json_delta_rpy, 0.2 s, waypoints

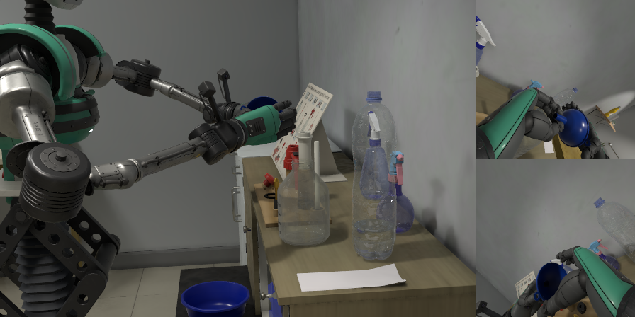R 486 -42 1147, 12 99 -2, 98 -12 18, 96, tips 15 -12 123, 21 106 124, 4 106 125, -13 107 122, -28 104 102. L 496 28 1131, -1 -100 1, -100 1 0, 3, tips 15 -35 125, 24 -58 126, 6 -48 122, -10 -43 56, -22 -42 51. Base. Camera 363 -1371 1331, 5 98 -21, 100 -6 -5

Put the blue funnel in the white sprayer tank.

{"right": {"position": {"x": 3.6, "y": 11.9, "z": -2.4}, "rotation": {"roll": -0.1, "pitch": 0.2, "yaw": -1.3}, "thumb": {"thumb_x": -0.1, "thumb_y": 0.1, "thumb_z": 0.0}, "index": {"index_x": 0.0, "index_y": -0.1, "index_z": 0.0}, "middle": {"middle_x": 0.0, "middle_y": -0.1, "middle_z": 0.0}, "ring": {"ring_x": 0.0, "ring_y": -0.1, "ring_z": 0.0}, "little": {"little_x": 0.0, "little_y": -0.1, "little_z": 0.1}}, "left": {"position": {"x": 0.1, "y": 0.3, "z": -0.3}, "grip": 0.00, "thumb": {"thumb_x": 5.1, "thumb_y": -12.4, "thumb_z": -3.7}, "index": {"index_x": -2.9, "index_y": 12.9, "index_z": -4.9}, "middle": {"middle_x": 0.0, "middle_y": 0.1, "middle_z": -0.1}, "ring": {"ring_x": -0.1, "ring_y": -0.2, "ring_z": -0.1}, "little": {"little_x": 0.3, "little_y": -0.1, "little_z": 0.0}}}
